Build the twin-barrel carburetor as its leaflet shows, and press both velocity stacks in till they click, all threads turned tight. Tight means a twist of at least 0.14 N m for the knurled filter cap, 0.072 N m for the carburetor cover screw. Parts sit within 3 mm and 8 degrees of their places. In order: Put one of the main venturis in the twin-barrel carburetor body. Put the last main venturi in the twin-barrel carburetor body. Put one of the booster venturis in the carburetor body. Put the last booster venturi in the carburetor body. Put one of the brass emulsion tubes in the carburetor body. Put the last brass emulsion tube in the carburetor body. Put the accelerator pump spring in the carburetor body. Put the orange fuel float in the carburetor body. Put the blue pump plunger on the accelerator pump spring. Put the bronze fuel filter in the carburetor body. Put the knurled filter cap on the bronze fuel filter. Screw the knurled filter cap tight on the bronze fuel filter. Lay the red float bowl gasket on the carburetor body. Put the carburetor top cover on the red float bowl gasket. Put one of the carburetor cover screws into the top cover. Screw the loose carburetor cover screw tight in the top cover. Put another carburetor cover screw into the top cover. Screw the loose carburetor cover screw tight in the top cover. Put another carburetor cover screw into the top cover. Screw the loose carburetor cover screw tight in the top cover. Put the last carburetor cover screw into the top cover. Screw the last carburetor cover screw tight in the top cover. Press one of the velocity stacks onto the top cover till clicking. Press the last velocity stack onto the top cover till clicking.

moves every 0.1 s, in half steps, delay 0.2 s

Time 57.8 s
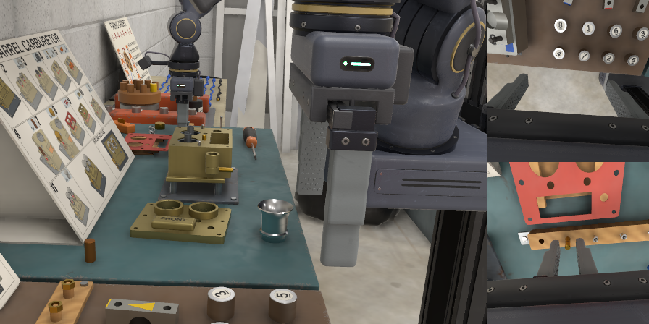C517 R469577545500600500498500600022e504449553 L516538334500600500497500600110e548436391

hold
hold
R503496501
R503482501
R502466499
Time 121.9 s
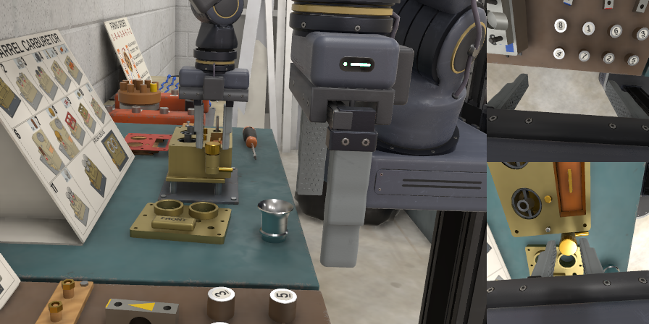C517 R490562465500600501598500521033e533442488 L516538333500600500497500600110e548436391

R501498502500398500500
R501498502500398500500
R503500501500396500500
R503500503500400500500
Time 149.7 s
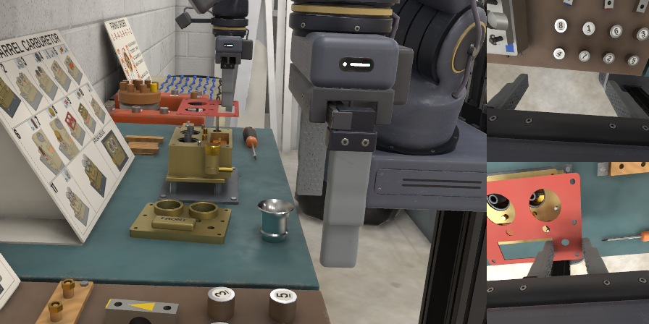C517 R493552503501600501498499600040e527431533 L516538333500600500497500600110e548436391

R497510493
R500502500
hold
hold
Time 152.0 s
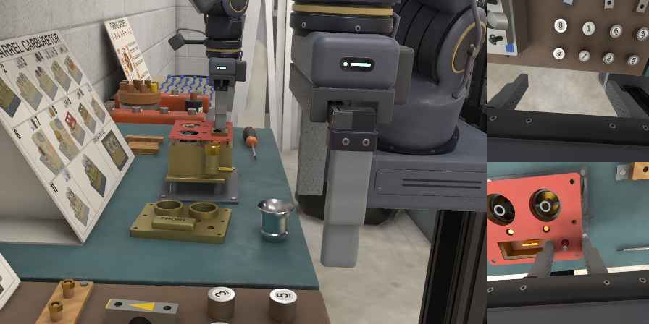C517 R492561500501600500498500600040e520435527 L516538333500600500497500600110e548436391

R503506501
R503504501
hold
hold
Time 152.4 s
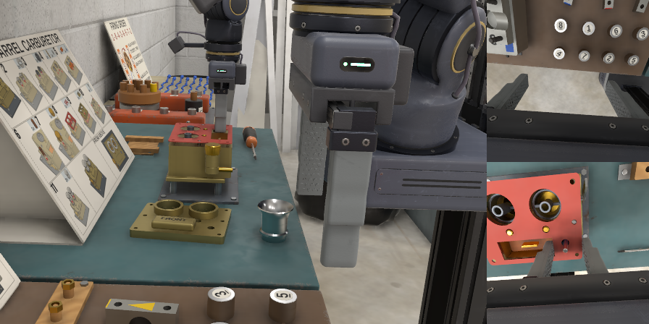C517 R492563500501600500498500600040e519435526 L516538333500600500497500600110e548436391

hold
R502502504
R502504504
hold
hold
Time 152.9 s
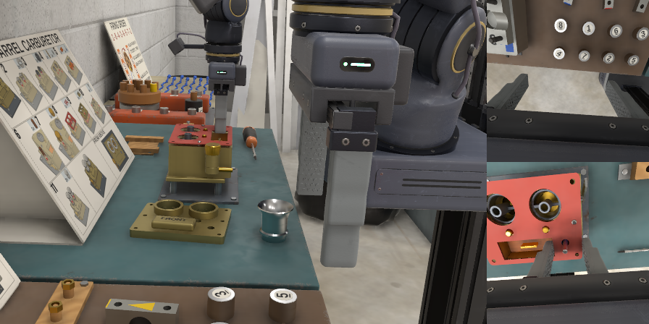C517 R492563500500600500498500600040e519436525 L516538333500600500497500600110e548436391

hold
R501500502500500500510
R501500502500500500507
hold
R503498501
R503486501
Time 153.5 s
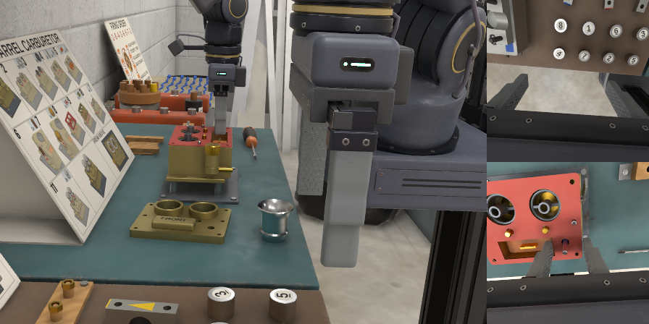C517 R492563500501600500498500600050e518436525 L516538333500600500497500600110e548436391

R502466499
R499448487
R496438469500502500500
R490448444500504500500
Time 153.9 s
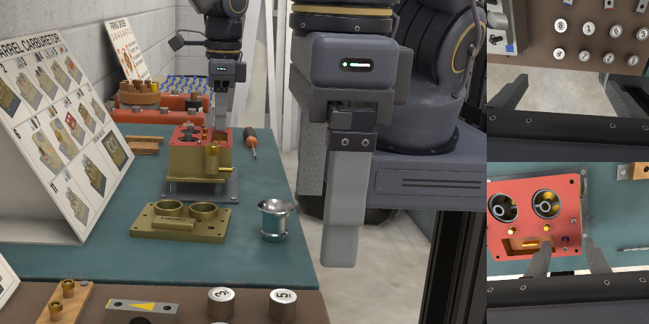C517 R492559499501600500498500600047e523433528 L516538333500600500497500600110e548436391

R483470418500504500500
R482492404500504500500
R483508401500504500500
R483518401
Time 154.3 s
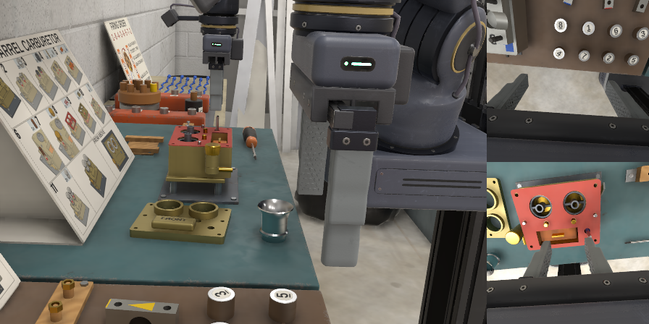C517 R489550485501600500501500600047e524433521 L516538333500600500497500600110e548436391

R482526404498502501500
R481530408498504501500
R483534407
R483538412499502503500
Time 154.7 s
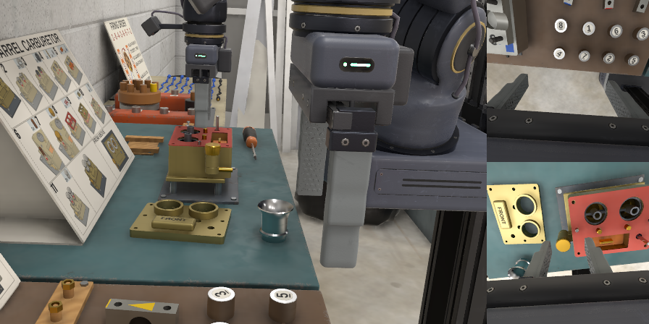C517 R484554462501600501503499600047e518442504 L516538333500600500497500600110e548436391

R485538417499504503500
R486536430498504501500
R489534437
R490530450498502501500
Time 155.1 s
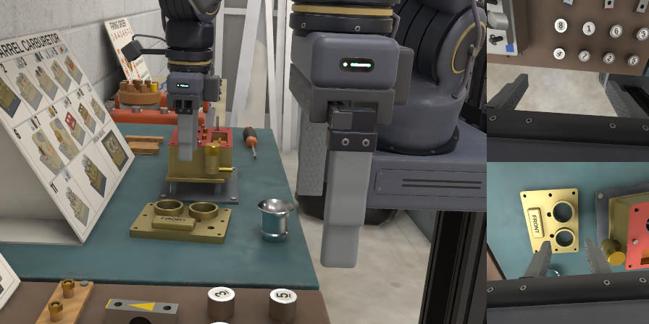C517 R480563443500600501506499600047e514453489 L516538333500600500497500600110e548436391

R494526464
R495520478498502501500
R499508492
R500500500
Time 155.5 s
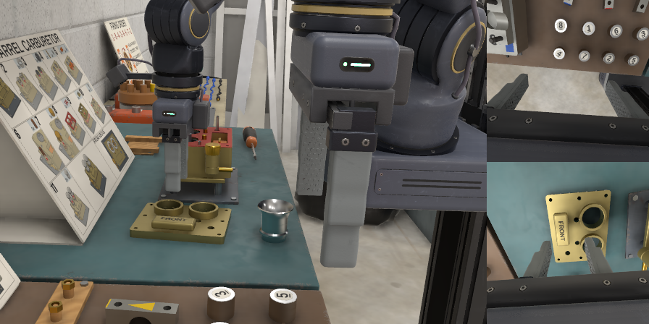C517 R478569432500600500507500600047e512461482 L516538333500600500497500600110e548436391

hold
hold
R501520502501500502494
R500540500
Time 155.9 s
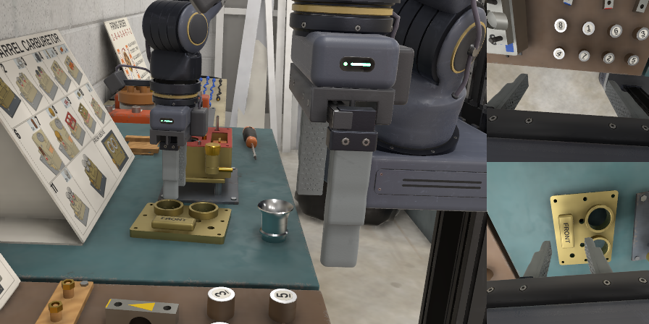C517 R478570432500600500508500600047e512461482 L516538333500600500497500600110e548436391

R502548499500502500494
R501544502
R502536504498500501496
R502528504
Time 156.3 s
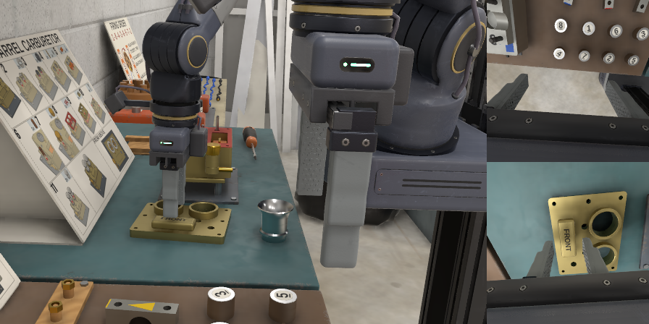C517 R478580431500600500509500600041e510467479 L516538333500600500497500600110e548436391

R503514501
hold
hold
hold
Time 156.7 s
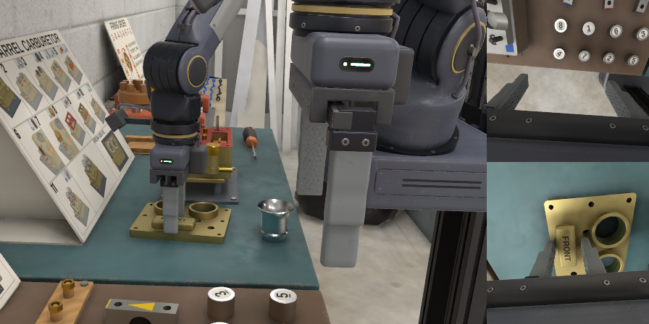C517 R478584432500600500508500600036e509469478 L516538333500600500497500600110e548436391

hold
R501498502
hold
hold
hold
R503498501500500500464
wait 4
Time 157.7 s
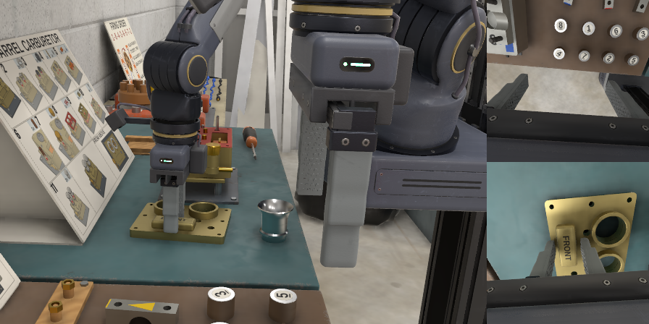C517 R478584431500600500508500600025e509469478 L516538333500600500497500600110e548436391

hold
R501488502500496500500
R499470503500492500500
R498448501500482500500
R498432501500472500500
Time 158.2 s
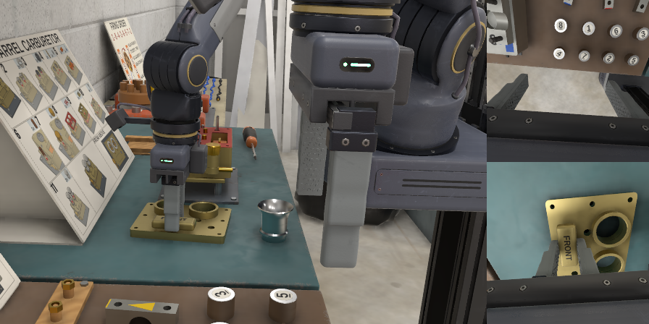C517 R478583432500600500506500600025e509468479 L516538333500600500497500600110e548436391

R496430502500466500500
R494438502502464499500
R493448505502464499500
R495456509500464500500
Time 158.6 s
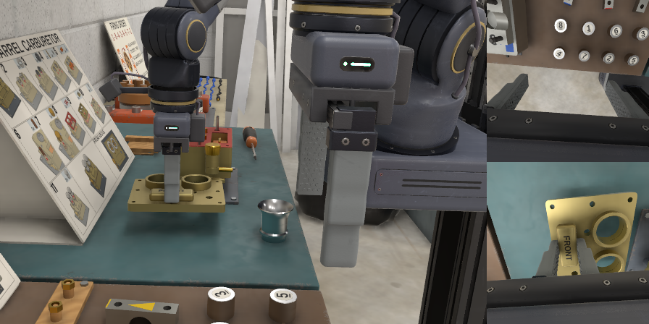C517 R477569432500600500484500599025e510461484 L516538333500600500497500600110e548436391

R497462514500462500500
R502468521501464502500
R506470530501464502500
R508472536502464499500
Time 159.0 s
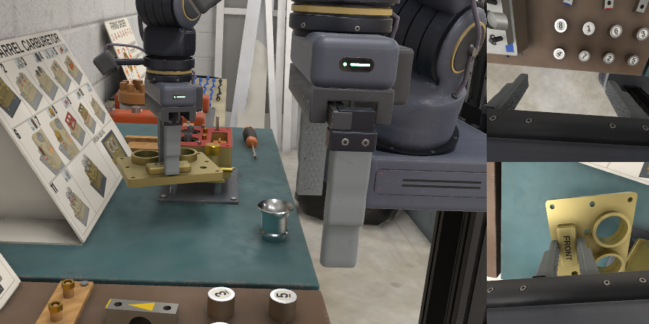C517 R476561434500600500457500590025e509456490 L516538333500600500497500600110e548436391

R512472545502464499500
R516474554500462500500
R519474561500462500500
R522474569502464499500
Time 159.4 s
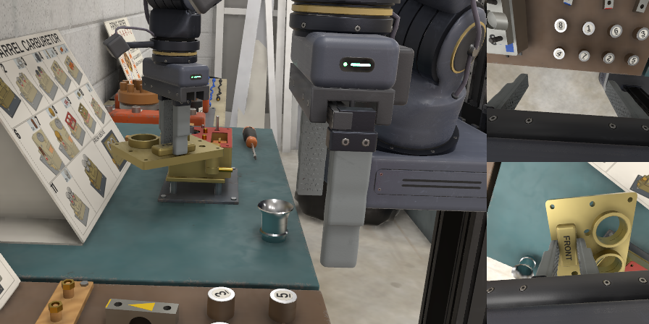C517 R477556442500600500433500575025e509450500 L516538333500600500497500600110e548436391

R525474572502464499500
R528474577500462500500
R528478577500464500500
R529480579503464501500
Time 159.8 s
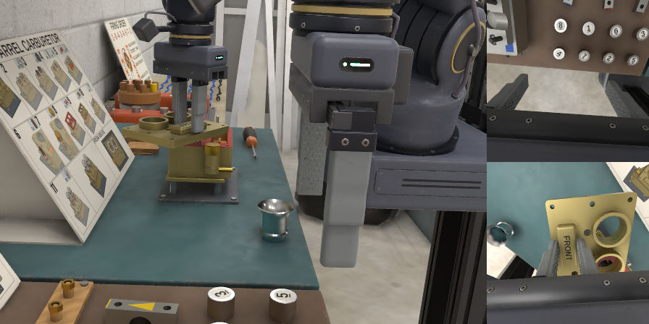C517 R482551457500600500415501552025e511442514 L516538333500600500497500600110e548436391

R529482579503464501500
R529486575500464500500
R525494565500464500500
R520502554502464499500
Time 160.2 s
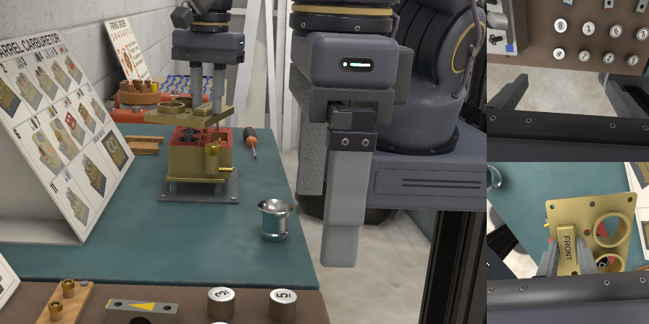C517 R488547474500600500403500526025e516437529 L516538333500600500497500600110e548436391

R513512542503468501500
R508520525501478502500
R505516511500488500500
R502506506
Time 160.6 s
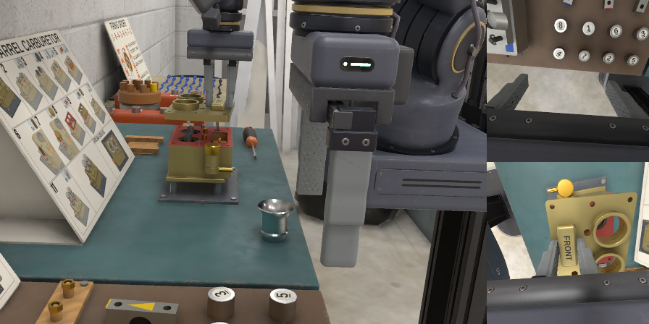C517 R492550484500600500400500501025e516437535 L516538333500600500497500600110e548436391

hold
hold
hold
R503508501500500504500
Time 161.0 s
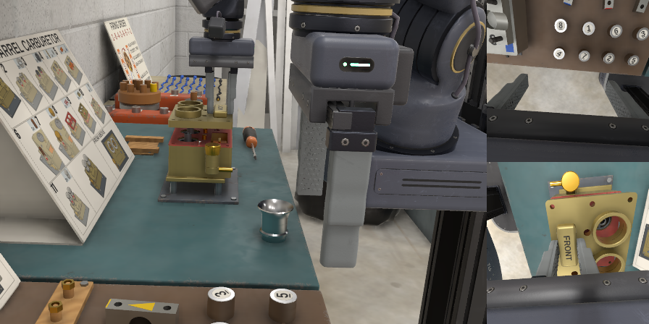C517 R492552485501600500400501497025e516437535 L516538333500600500497500600110e548436391

R503520503
R503520503499502503500
R501514502
hold
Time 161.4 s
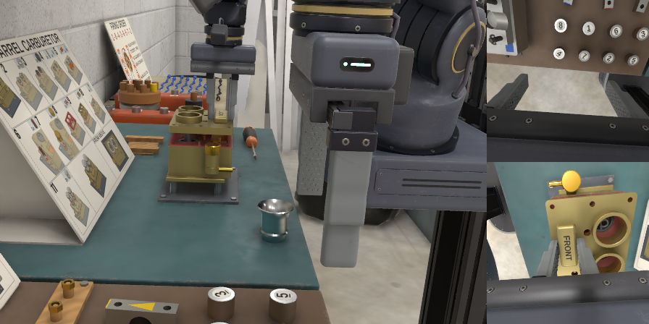C517 R492555485500600500400500498025e514438533 L516538333500600500497500600110e548436391

hold
hold
R502498504500498500500
R501500502
R501502502
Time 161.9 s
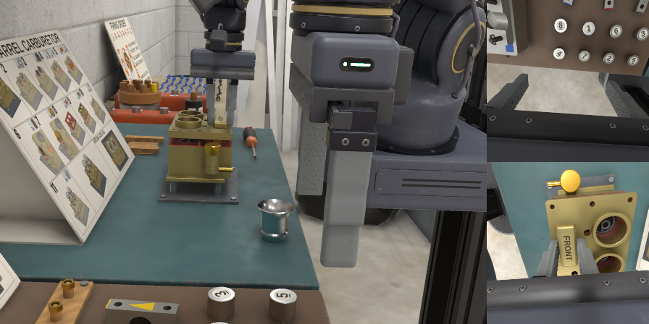C517 R492557485500600500400500498025e513439532 L516538333500600500497500600110e548436391

R503504501
R503504501
R501502502
R502500504
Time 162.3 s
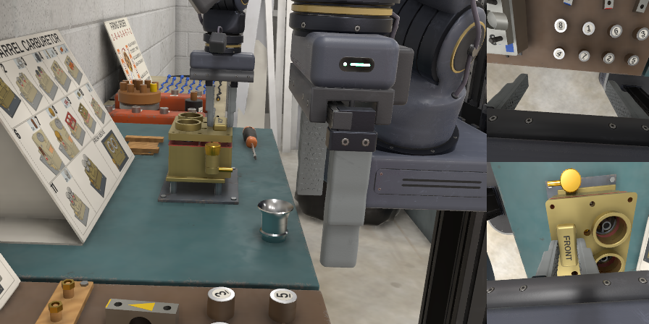C517 R492558485500600499400500498025e512439532 L516538333500600500497500600110e548436391

hold
hold
hold
R501498502
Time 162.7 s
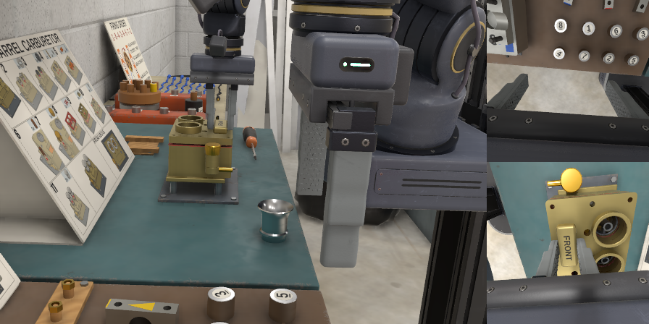C517 R492559485500600500400500497025e512439531 L516538333500600500497500600110e548436391

R501502502
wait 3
R503500501500500500510
R503500501500500500507
hold
